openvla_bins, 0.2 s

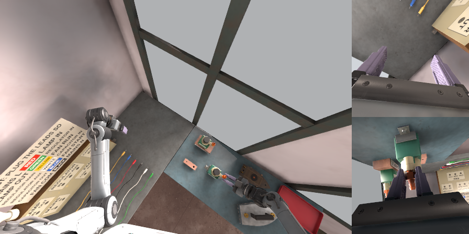R 312 382 912, -64 -19 75, -58 76 -29, 23. L -331 72 812, 0 36 93, -99 -15 6, 94. Base. Camera 1097, 0 -36 -93

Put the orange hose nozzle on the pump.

128 128 128 128 128 128 104 128 128 128 128 128 128 255 128 128 128
